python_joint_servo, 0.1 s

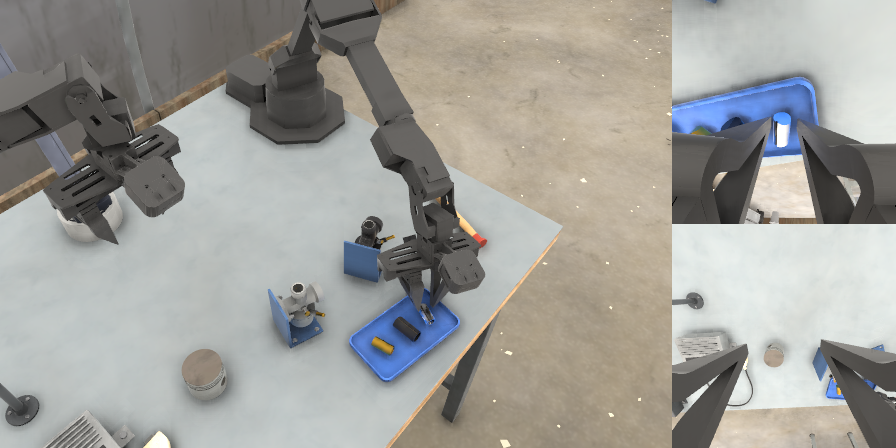R joints 63 32 40 0 107 63, 286 -28 235, 0 -1 -100, 1 100 -1, 66. L joints 23 35 78 7 50 -9, 566 238 25, 23 -20 -95, 47 88 -7, 24. Camera 777 -199 748, -44 49 -75, 75 66 -1
right.servo_j([1.099, 0.565, 0.704, -0.005, 1.876, 1.106])
right.gripper.move(0.066)
left.servo_j([0.395, 0.618, 1.360, 0.125, 0.874, -0.155])
left.gripper.move(0.024)

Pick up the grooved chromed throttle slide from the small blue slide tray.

left.servo_j([0.395, 0.619, 1.365, 0.126, 0.868, -0.155])
